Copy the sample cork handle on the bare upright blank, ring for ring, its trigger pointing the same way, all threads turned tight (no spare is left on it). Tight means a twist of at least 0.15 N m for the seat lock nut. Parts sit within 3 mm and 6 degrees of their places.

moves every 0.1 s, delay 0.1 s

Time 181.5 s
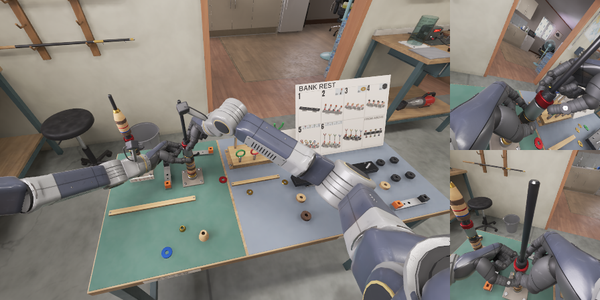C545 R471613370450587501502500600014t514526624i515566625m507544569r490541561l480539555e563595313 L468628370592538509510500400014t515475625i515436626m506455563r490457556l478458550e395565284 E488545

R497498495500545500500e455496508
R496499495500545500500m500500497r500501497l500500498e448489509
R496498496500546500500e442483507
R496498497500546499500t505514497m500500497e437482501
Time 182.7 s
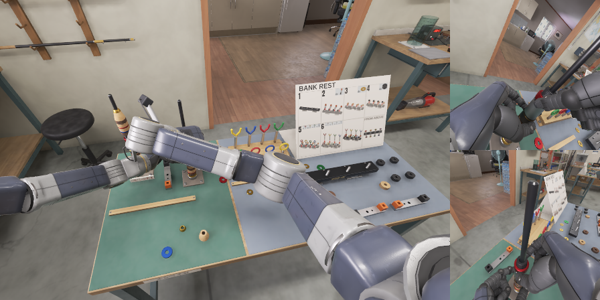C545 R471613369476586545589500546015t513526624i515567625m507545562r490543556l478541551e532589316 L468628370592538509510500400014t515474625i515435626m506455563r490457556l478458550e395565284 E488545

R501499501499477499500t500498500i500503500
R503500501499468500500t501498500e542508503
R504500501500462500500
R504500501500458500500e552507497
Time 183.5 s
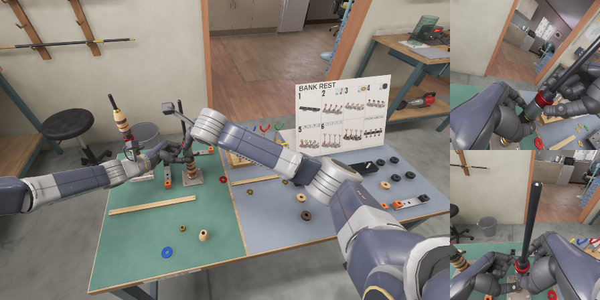C545 R471613370451587499498500600019t514523624i515571625m507544567r490541559l478540554e566593314 L468628370592538509510500400014t515474625i515435626m506455563r490457556l478458550e395565284 E488545

R500498504500460500500t501499500m499500506l501498503
R499498504500462501500m499500502r500500503l501498503
R498499503499462501500m500500502r500500502
R498499502499462501500m500500502r500500502l500500502
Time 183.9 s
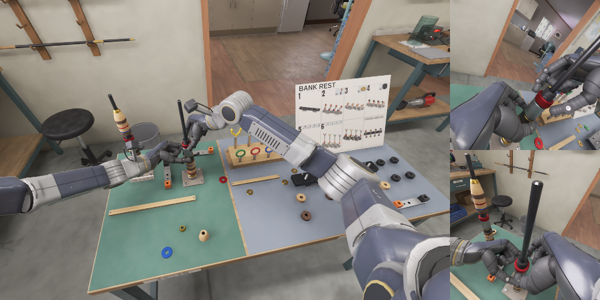C545 R471613371458587474449500586020t515523624i515571625m506543572r490540563l479538557e565589316 L468628370592538509510500400014t515474625i515435626m506455563r490457556l478458550e395565284 E488545

R498498501500465501500r500500502
R498498500501468501500m500500502r500500502
R497499499501472500500l500501501
R498499498501482500500
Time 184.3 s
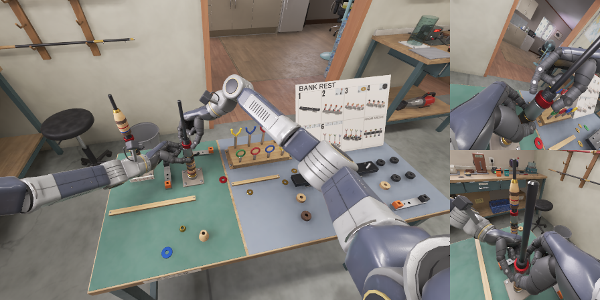C545 R470613371475587456413500550020t515522624i515571625m506543574r490540566l479538558e550581321 L468628370592538509510500400014t515474625i515435626m506455563r490457556l478458550e395565284 E488545

hold
R502499499500499500500
hold
hold
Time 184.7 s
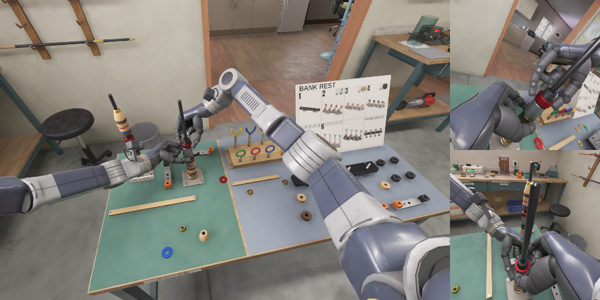C545 R470613371480586454408500540020t515522624i515571625m506543574r490540566l478539559e547579321 L468628370592538509510500400014t515474625i515435626m506455563r490457556l478458550e395565284 E488545

hold
R501500498500503500500t500502500i500496500
R501500498500507500500t500504500i500495500
R502500498500515500500i500495500e524511496
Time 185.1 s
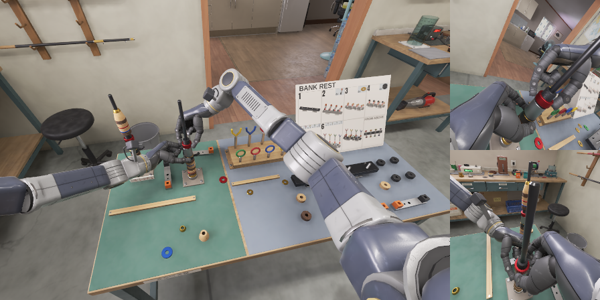C545 R470613371477587456412500547017t514524624i515568626m506543574r490540566l478539559e549581321 L469628370592538509510500400014t515474625i515435626m506455563r490457556l478458550e395565284 E488545

R503499498500523500500t500500501i500494500
R504499497500531500500t501500500i501498499
R503500495500537500500t501507499i501493498m500500499r500500499
R502500494500540500500t502513497i502487496m500500497r500500497l501500497e519526485
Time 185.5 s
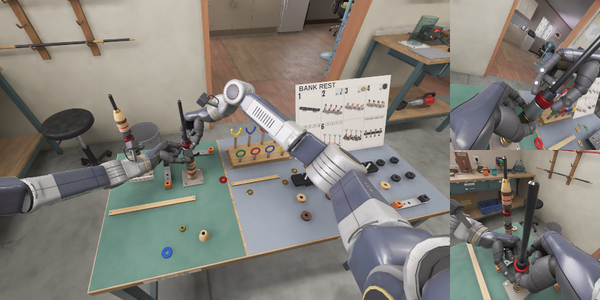C545 R471614371459587472445500583015t515525624i515567625m506543574r490540566l478539559e565588316 L468628370592538509510500400014t515474625i515435626m506455563r490457556l478458550e395565284 E488545

R501499494500540500500t502515496i502484495e503529485
R500499495500541500500m500500497r500500497
R499499495500542500500t502514496i502483495m500500497r500500497l501501498
R499498494500543500500m500500497r500500497l501501498
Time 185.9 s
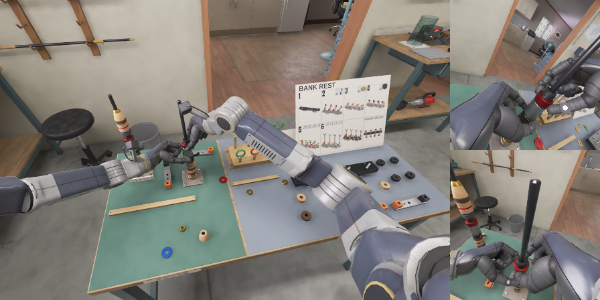C545 R471614370450587498495500600014t514526624i515566625m507543570r490540562l479539556e564597312 L468628370592538509510500400014t515474625i515435626m506455563r490457556l478458550e395565284 E488545

R498498494500544500500i502484496m500500497r500500497l500500498
R498498495500545500500m500500497r500500497l500500498e456494508
R497498496500546500500e449488508
R497498496500546500500m500500497r500501497l500501498e442486505
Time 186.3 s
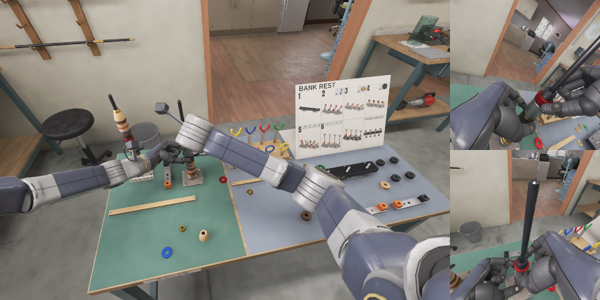C545 R471614370461586533565500576014t512526624i515566625m507543566r490540559l479540553e547596314 L468628370592538509510500400014t515474625i515435626m506455563r490457556l478458550e395565284 E488545

R496499497500545499500e438483500
R497499497500535499500t505515496m500501497
R498498497500517499500r499501499l500501499
hold
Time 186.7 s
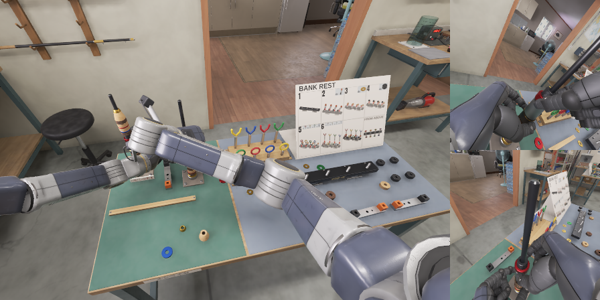C545 R471613370478586545589500545014t512526623i515566626m507544563r490541557l478541552e529592314 L469628370592538509510500400014t515474625i515435626m506455563r490457556l478458550e396565284 E488545

R500498499499501500500
Rt506514497m500501499r500502499
hold
R500499499500498500500t503507499i501492498r500501500
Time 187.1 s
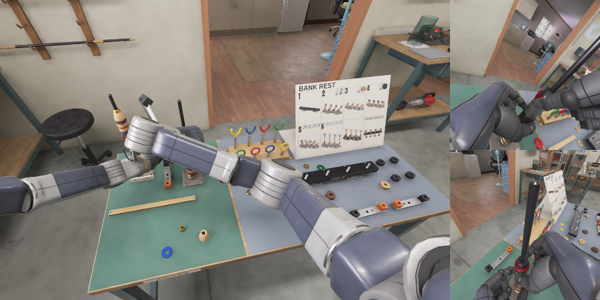C545 R470613370478586545590500544015t513526624i515566626m507545562r490543556l478542551e529591314 L468628370592538509510500400014t515474625i515435626m506455563r490457556l478458550e395565284 E488545

R500499499500494500500t499500500i500499500m500499501r500499500
R501498500499486499500t500499500i500502500
R502499501499476499500t500497500i500503500r500499500
R503500501499468500500e542510502
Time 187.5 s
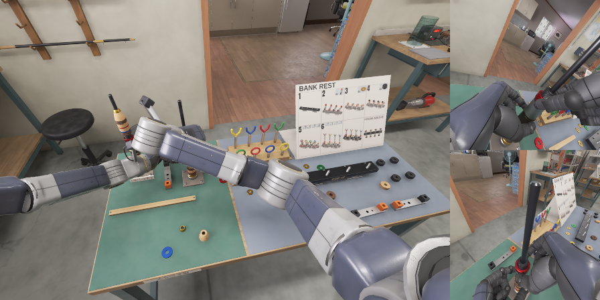C545 R471613370469586540578500562018t512524624i515569626m507544563r490542556l478542551e537594314 L469628370592538509510500400014t515474625i515435626m506455563r490457556l478458550e396565284 E488545

R504500501499461500500
R503499501500458500500t501500500i500502500m500500503r500499502l500499501e550509497
R502500501500457500500t502500500m500500506r500499506l500498505
R502500502500456500500m500499507r500499505l500499504
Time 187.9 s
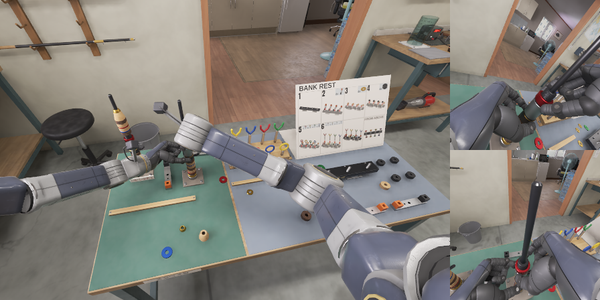C545 R470613370453587514529500596020t513523624i515571626m507544566r490540559l478540553e557598313 L468628370592538509510500400014t515474625i515435626m506455563r490457556l478458550e395565284 E488545

R501500503500456500500m499499507e531495497
R501500504499458500500m499500502r500500502l501499503
R500499504499459500500t501500501m500500502r500500502l501499504
R499498503500459501500m500500502r500500502l501499503
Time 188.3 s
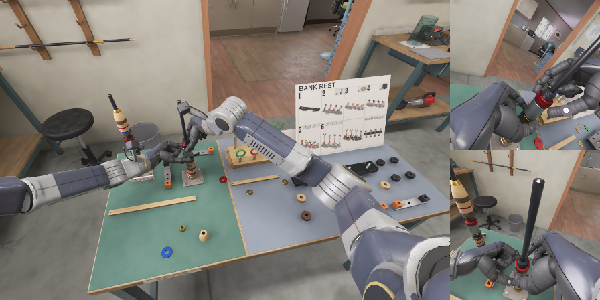C545 R471614370454587483466501594020t514523624i515572626m506543571r490540563l479539558e566594313 L468628370592538509510500400014t515474625i515435626m506455563r490457556l478458550e395565284 E488545

R498498503500459501500m500500502r500500502l500500502
R498498502500460501500m500501502r500500502
R497498501500465501500r500500502
R497499500500469501500
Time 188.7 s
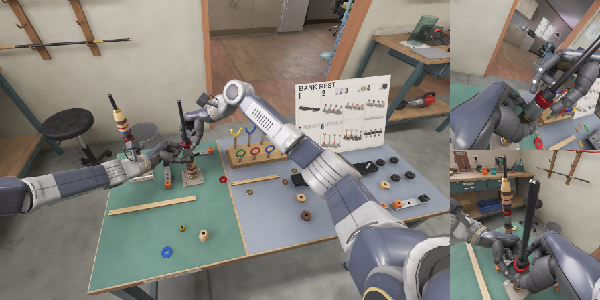C545 R471613371470587460420500560020t515523625i515572626m506543574r490540565l478539559e555587318 L468628370592538509510500400014t515474625i515435626m506455563r490457556l478458550e395565284 E488545

R498499499500475500500
R499498498500487500500
hold
R502499498501500500500
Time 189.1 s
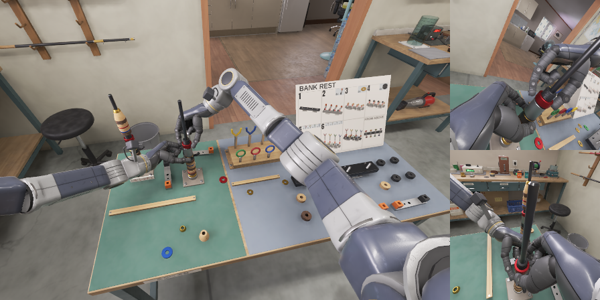C545 R470613371480586454408500540020t515523625i515572626m506544574r490540566l479539560e546580321 L469628370592538509510500400014t515474625i515435626m506455563r490457556l478458550e395565284 E488545

hold
hold
R501500499500503500500t500506500i500493500
R501500498500507500500
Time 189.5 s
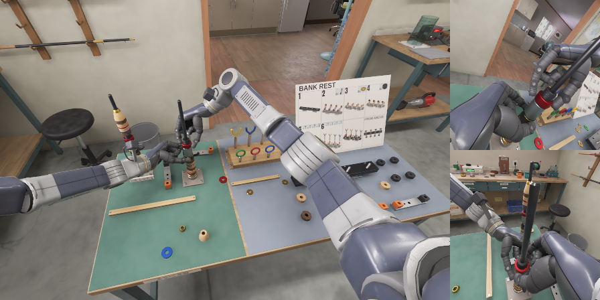C545 R470613371479587455409500542019t515524625i515571626m506544574r490540566l479539560e547581321 L469628370592538509510500400014t515474625i515435626m506455563r490457556l478458550e395565284 E488545

R502500498500515500500t500506500i500493500
R503500497500523500500t501504499i501495499e531518493
R503500496500532500500t501510497i501490497m500500499r500500499l500500499
R503500495500539500500t502516495i502484495m500500497r500500497l501500497e528528484
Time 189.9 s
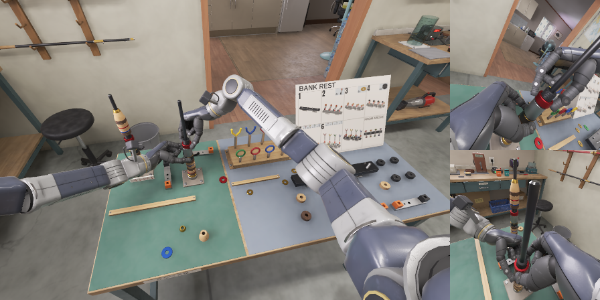C545 R471614371464587467433500575014t515526625i515567626m506544574r490540565l478539559e560589317 L468628370592538509510500400014t515474625i515435626m506455563r490457556l478458550e395565284 E488545

R502500494500542500500t502518495i502483495e511535480
R501499495500542500500i503483495m500500497r500500497e501528484
R500499495500543500500m500500497r500500497l501500497
R500499495500544500500m500500497
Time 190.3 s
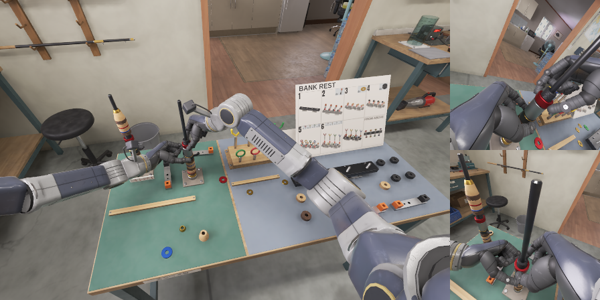C545 R471613370451587492483500599014t514527624i515567626m507544570r490540562l479539556e562601310 L468628370592538509510500400014t515474625i515435626m506455563r490457556l478458550e395565284 E488545

R499499495500545500500m500500497r500500497
R498499495500545500500m500500497r500500497l500500498
R498499495500545500500e456492507
R498499496500545500500t504516496m500500497r500501498l500501498e450485508
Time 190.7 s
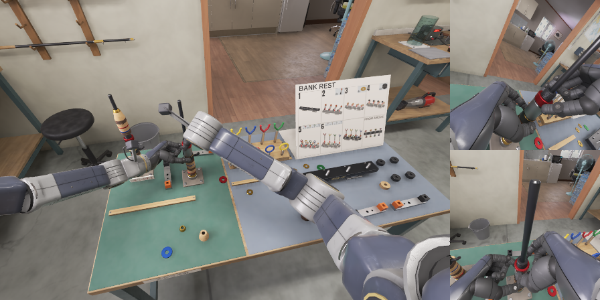C545 R471614370458586528555501583014t513527624i515567626m507544566r491540558l479539553e549602311 L468628370592538509510500400014t515474625i515435626m506455563r490457556l478458550e395565284 E488545

R497499497500545499500e444482504
R497498497500544499500
R497498497500531499500t505517496m500501498r499501499l500501499
hold
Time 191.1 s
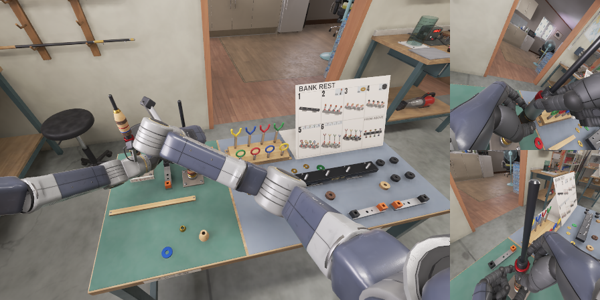C545 R471614370477586545589500545014t514527624i515567626m507545564r490541557l479541552e528596312 L469628370592538509510500400014t515474625i515435626m506455563r490457556l478458550e396565284 E488545

hold
Rr500501499l500501499
Rt504514497i502485496
R500498500500497500500t502506499i501494499
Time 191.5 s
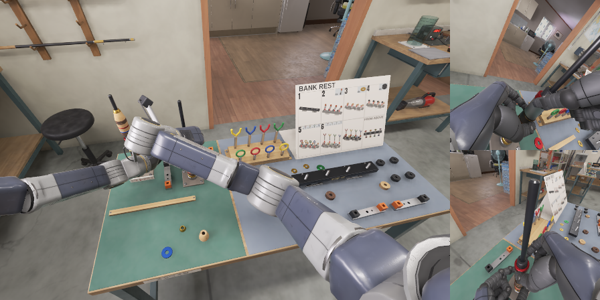C545 R470614369477586545589500545014t514527624i515567626m507545563r490542556l478542551e527595311 L468628370592538509510500400014t515474625i515435626m506455563r490457556l478458550e395565284 E488545

R501498500500493500500t500499500i500501500r500499501l500499501
R502499500499484499500t500498500i500502500
R502499501499473499500t500497500i500503500e533509504
R503500501500465500500t500497500i500503500
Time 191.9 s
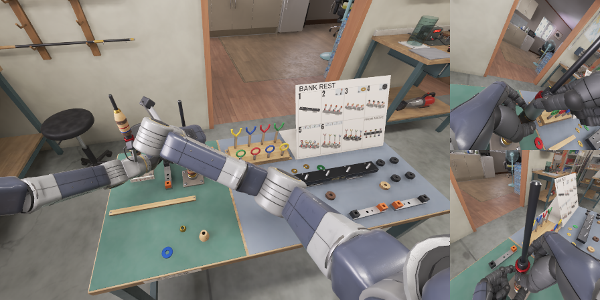C545 R470613370468586538576500565018t514524625i515569626m507545563r490541557l478541552e536598312 L469628370592538509510500400014t515474625i515435626m506455563r490457556l478458550e396565284 E488545

R504500501500460500500
R503499502500457500500m500499503r500500502l501500502e547509496
R502500502499456500500t501500500m500499506r500498503l501499504
R502500503499457500500r500499505l500499503
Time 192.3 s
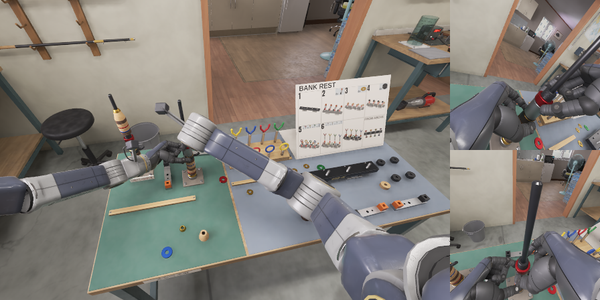C545 R470613370452587512524500597021t514522625i515572626m507544566r490540559l479540554e555602310 L468628370592538509510500400014t515474625i515435626m506455563r490457556l478458550e395565284 E488545

R501499503500457500500m500500506l501498503e526493500
R500499503500457500500i500499500m500500506l501499503
R500500503500457500500m500500502r500500502
R499499504500457501500m499500502r500500502l500500502
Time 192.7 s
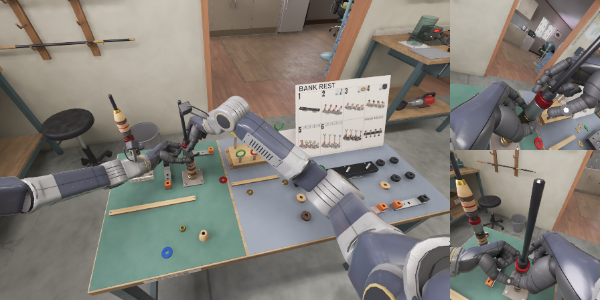C545 R471614370455587480460501592020t515522625i515571626m507544573r490540563l479539557e563598312 L468628370592538509510500400014t515474625i515435626m506455563r490457556l478458550e395565284 E488545

R498498503499457501500m499500502r500500502
R497497502499461501500m500500502r500500502l500500501
R497498500500467501500l500500501
R498499499501471501500r500501501
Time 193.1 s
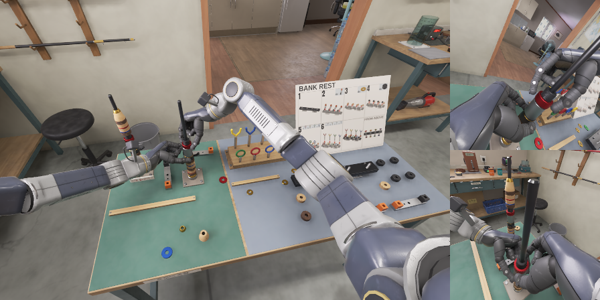C545 R470614371473587458417501555020t515522625i515571626m506544574r490539565l479539559e552587318 L468628370592538509510500400014t515474625i515435626m506455563r490457556l478458550e395565284 E488545

R499498498501481501500
hold
R501499499
R501499499500500499500
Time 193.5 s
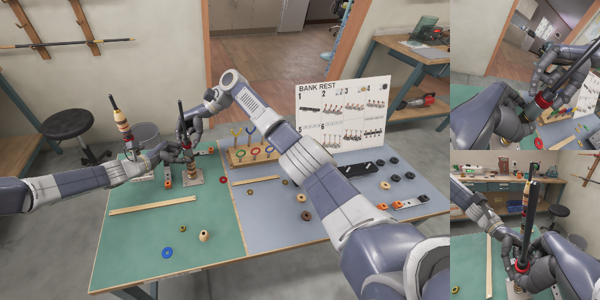C545 R470613371479587454409500540020t515522625i515571626m507544574r490540566l479539559e545582320 L468628370592538509510500400014t515474625i515435626m506455563r490457556l478458550e395565284 E488545

hold
R500500498500500500500
Rt500503500i500495500
R501500498500502500500t500506500i500493500
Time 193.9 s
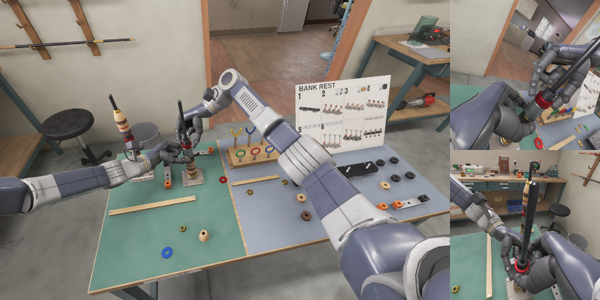C545 R470614371480587454408500540019t515523625i515570626m507544574r490540566l479539559e545582320 L469628370592538509510500400014t515474625i515435626m506455563r490457556l478458550e395565284 E488545

R502499498500506500500i500492500
R502499498500513500500t500502499i500496499
R503500498500521500500t501508498i501490497m500500499r500500499e529520492
R504500497500530500500t502514496i502485495m500500497r500500497l501500498
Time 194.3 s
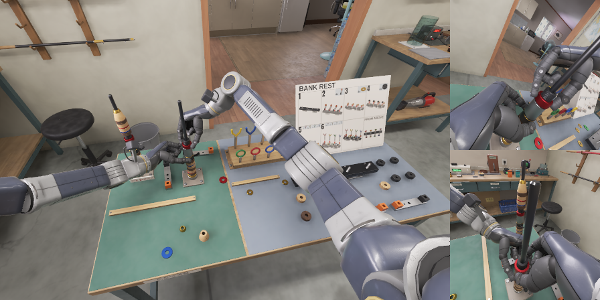C545 R471614371470587461421500562015t514525624i515566626m507544574r490540565l479539559e553588318 L469628370592538509510500400014t515474625i515435626m506455563r490457556l478458550e395565284 E488545

R503500496500538500500t503518496i503483495
R503500495500542500500m500500497r500500497l501501497e518531481
R502499494500542500500m500500497r500500497l501500497e505527483
R501499495500543500500t502515496m500500497
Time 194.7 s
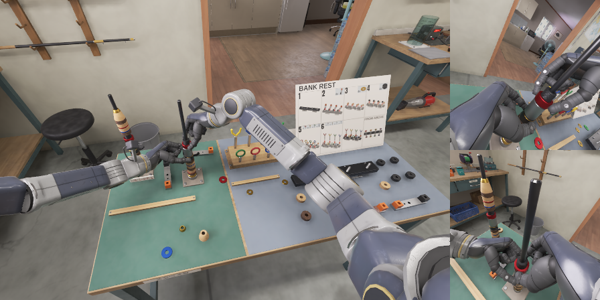C545 R471614370454587482465500593014t515526624i516566626m507544570r490540562l479539556e562600311 L468628370592538509510500400014t515474625i515435626m506455563r490457556l478458550e395565284 E488545

R499500495500544500500m500500497r500500497l500500498
R499499494500544500500
R499499495500545500500m500500497r500500497l500500498e467499505
R498499495500545500500e458492508
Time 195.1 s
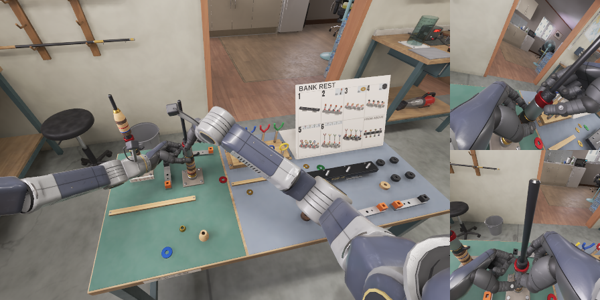C545 R471614370453586519538500593014t514526624i516566626m507544566r491540559l479539553e554603310 L468628370592538509510500400014t515474625i515435626m506455563r490457556l478458550e395565284 E488545

R497499496500545499500m500500497r499501498l500501498e450488507
R497499496500545499500e444484504
R496499497500545499500e441479501
R497499497500534499500t504516496m500501498r500501499l500501499e454481499
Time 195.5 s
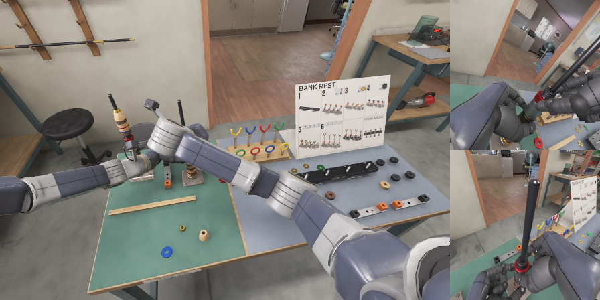C545 R471614370471586542583500556014t513526624i516566626m507544564r490541557l479540552e532598312 L468628370592538509510500400014t515474625i515435626m506455563r490457556l478458550e395565284 E488545

R498499498500516500500
R500499499
Rt506515496r500502499l500501499
Rt505515496r500501499
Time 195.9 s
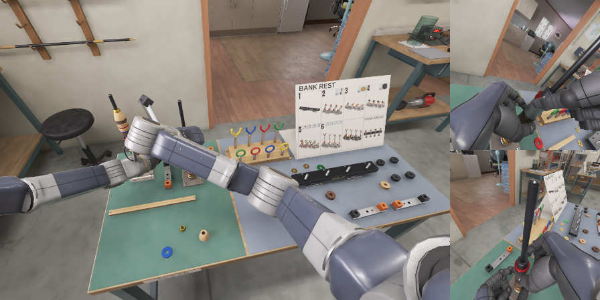C545 R470614370477586546590500544014t514526624i516566626m507545562r490542556l478541551e527596311 L468628370592538509510500400014t515474625i515435626m506455563r490457556l478458550e395565284 E488545

R500499499499498499500t502507499i500492498
R500498499499494499500t499500500i500501500r500499501l500499501
R501499500500485499500t499498500i500502500r500499501
R502499501500475500500t500497500i501502500
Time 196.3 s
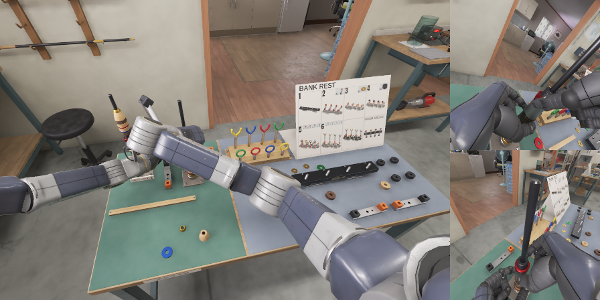C545 R470613370473586543584499554017t513525624i515568626m507545562r490542557l478541551e531597311 L469628370592538509510500400014t515474625i515435626m506455563r490457556l478458550e396565284 E488545

R503500501499467500500t500496500i501503500
R504500501499461500500e547512499
R503500501500458500500t501500500i500503500m500499503r500499502l501500502e549509497
R502499502500456500500m500498507r500499504
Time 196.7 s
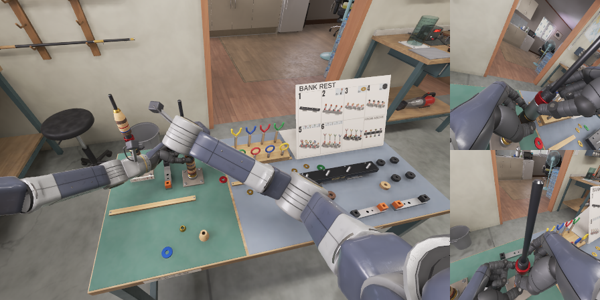C545 R470614370455587521543500590022t513521624i516571626m507545563r490541557l478541552e550602311 L468628370592538509510500400014t515474625i515435626m506455563r490457556l478458550e395565284 E488545

R502500502500456500500i499500499m500498507l501499505
R501499503500457500500t501500500m500499507r500500506l500499503
R500500504499457500500t501500500m499501505
R500499504499457501500r500500504l500500502
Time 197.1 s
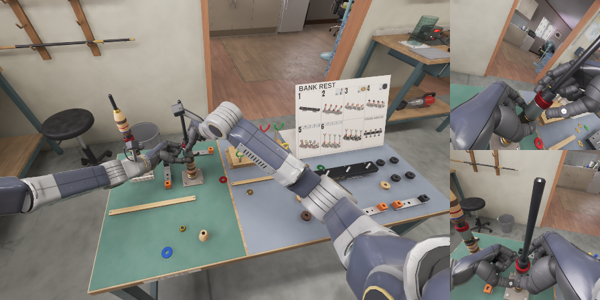C545 R470614370453587489478501598020t514522624i515571625m507543572r490540564l478540556e561601310 L468628370592538509510500400014t515474625i515435626m506455563r490457556l478458550e395565284 E488545

R500499503500457501500
R499498503500457501500m500500501
R497498502500461501500m500500501r500500501l500500502
R497498501500466501500
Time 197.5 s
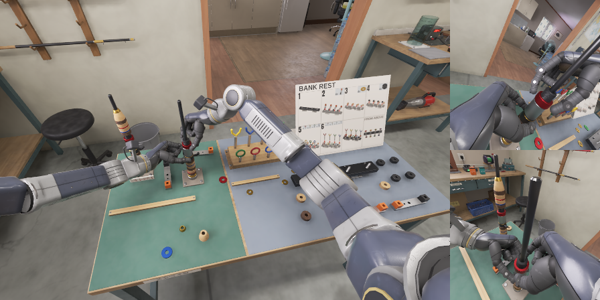C545 R471614371467587463425500567020t515522624i515572625m506543573r490540566l478540558e555592316 L468628370592538509510500400014t515475625i515435626m506455563r490457556l478458550e395565284 E488545

R497499500500470500500m500500501
R498498499500479500500
R499498498500491501500
R501499498501498500500
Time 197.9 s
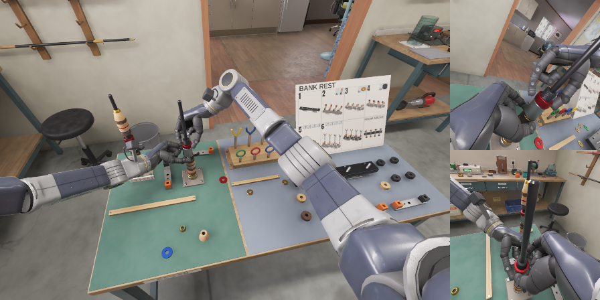C545 R470614371480586454408500540020t515522624i515572625m506543574r490540566l478540559e544582320 L469628370592538509510500400014t515475625i515435626m506455563r490457556l478458550e396565284 E488545

hold
hold
R501500498500502500500t501505500i500496500
R501500498500505500500
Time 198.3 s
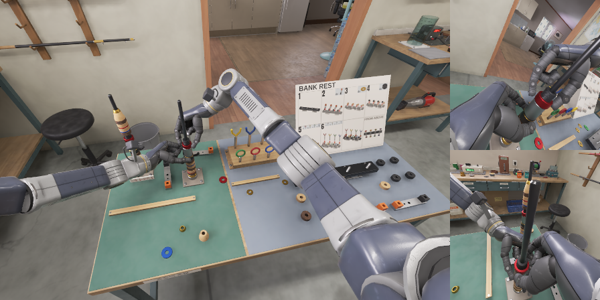C545 R470614371480587455409500541019t515523624i515571625m506543574r490540566l478540559e545583320 L468628370592538509510500400014t515474625i515435626m506455563r490457556l478458550e395565284 E488545

R502500498500511500500t500505500e517511497
R502499498500519500500t500499500i500496500
R503499497500529500500i500498500
R503500496500537500500t501506499i500495499m500500499r500500499
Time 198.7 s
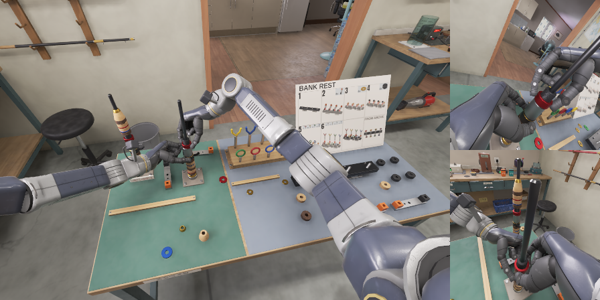C545 R471614371468587462424501565017t515524625i515568626m506543574r490540566l478540559e556591317 L468628370592538509510500400014t515475625i515435626m506455563r490457556l478458550e395565284 E488545

R503500495500541500500t502514497i501490497m500500497r500500497l501500498
R501499494500542501500t502518496i502485496
R500499494500543501500t502516496m500500497r500500497l501501497
R500499495500543500500i502485496m500500497r500500497
